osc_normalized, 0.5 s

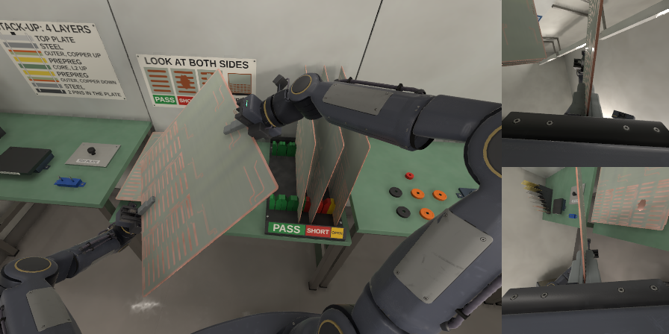R 533 -84 540, 45 67 -59, 4 -68 -73, 2. L 541 166 307, 5 -73 68, -4 68 73, 2. Base. Head -14 47. Camera 52 -19 925, 66 -16 -73, -24 -97 0

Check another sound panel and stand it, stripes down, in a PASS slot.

[0.000, 0.000, 0.000, 0.000, 0.000, 0.000, 0.99, -0.003, 0.009, -0.009, 0.042, 0.005, 0.001, 0.07, 0.000, 0.000, 0.000, 0.000, 0.000]
